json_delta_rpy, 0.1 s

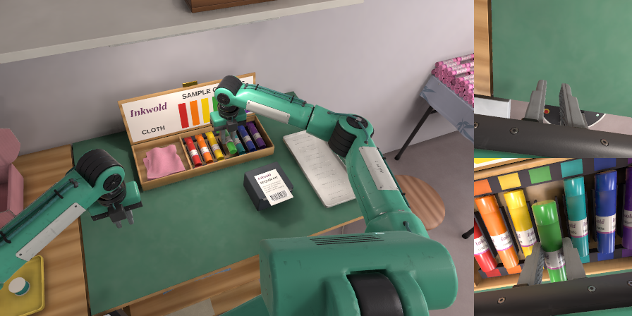R 723 -182 66, -1 0 -100, -9 -100 0, 25. L 503 212 162, -1 0 -100, -8 -100 0, 18. Camera 42 160 913, 54 -31 -78, -44 -90 4

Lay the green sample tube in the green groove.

{"right": {"position": {"x": 4.3, "y": -0.7, "z": -8.7}, "rotation": {"roll": 0.0, "pitch": -0.2, "yaw": 0.2}, "grip": 0.00}}
